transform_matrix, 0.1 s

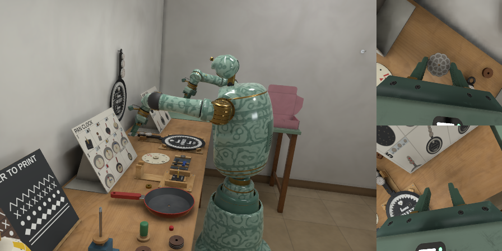R 504 -346 216, 34 -3 -94, -10 -99 0, 44. L 648 104 85, 34 24 -91, 57 -82 -1, 54. Base. Camera -217 1545 631, 33 -90 -28, -93 -36 8
right matrix: 0.936 -0.102 0.338 0.504 -0.096 -0.995 -0.033 -0.346 0.340 -0.002 -0.940 0.216; gripper: 0.044
left matrix: 0.748 0.570 0.340 0.648 0.516 -0.821 0.244 0.104 0.418 -0.007 -0.908 0.085; gripper: 0.054
base: 0.000 0.000 0.000

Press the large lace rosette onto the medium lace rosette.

right matrix: 0.935 -0.103 0.338 0.504 -0.098 -0.995 -0.033 -0.346 0.340 -0.003 -0.941 0.216
left matrix: 0.753 0.563 0.341 0.627 0.511 -0.826 0.238 0.058 0.415 -0.005 -0.910 0.084; gripper: 0.050
